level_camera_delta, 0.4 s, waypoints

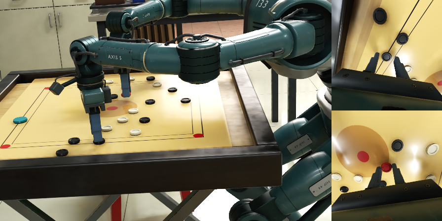R -152 495 1576, 1 100 0, 3 0 100, 30. L -206 499 1264, 0 100 0, -23 0 97, 42. Base. Camera 527, -2 34 94, 100 7 0

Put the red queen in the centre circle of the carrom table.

R470506444500500501499 B500500500
